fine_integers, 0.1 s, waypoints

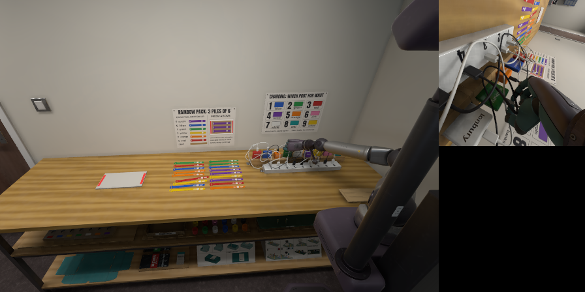R 764 76 121, 90 2 -44, -8 99 -11, 2, tips 18 34 107, 18 58 108, 7 45 63, -10 43 56, -22 42 51. Base. Camera -380 531 823, 85 0 -52, 0 -100 0
76363,7640,12124,-1472,20181,-628,196,1765,3439,10672,1838,5780,10849,669,4490,6306,-1018,4339,5569,-2209,4221,5113,0,0,0

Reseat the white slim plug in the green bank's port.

76295,7865,12145,-2112,20116,-1619,0,2033,5436,9450,2231,3971,9615,672,4494,6300,-1030,4369,5549,-2171,4220,5112,6,-86,0
